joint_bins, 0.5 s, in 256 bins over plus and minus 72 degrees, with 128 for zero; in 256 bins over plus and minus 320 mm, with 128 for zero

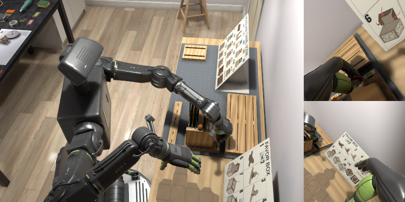R joints 16 114 13 122 104 -70 37, 374 -344 383, 0 0 -100, 100 0 0, 96, tips 15 -12 123, 21 106 124, 4 106 125, -13 107 122, -28 104 102. L joints 77 -2 -86 48 56 -72 41, 610 -23 68, -20 18 -96, -96 17 24, 0, tips 15 -41 124, 25 -55 125, 7 -54 124, -10 -41 61, -22 -40 55. Torso joints 465. Base. Camera 308 -893 1332, -1 67 -74, 100 -7 -7

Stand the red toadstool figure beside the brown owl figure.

128 128 128 128 128 128 128 255 128 128 128 128 128 128 128 128 128 128 128 128 128 128 128 130 131 124 132 132 130 135 0 128 128 128 128 128 128 128 128 128 128 128 128 128 128 128 127 128 128 128
